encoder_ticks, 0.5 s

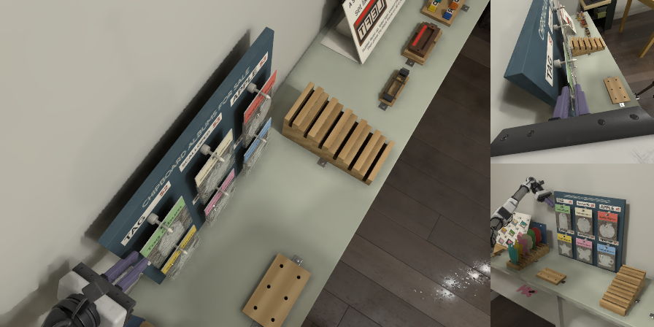R joints -51 88 49 40 -114 -110 -105, 831 222 388, 14 -80 -58, -98 -18 0, 10. Torso joints 684. Base. Camera 606 187 1162, 26 -27 -93, -73 -68 0
1471,3048,2604,2499,751,793,857,10,684,0,0,2048

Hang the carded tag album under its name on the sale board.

1274,3002,2654,2831,617,850,711,58,686,0,0,2048
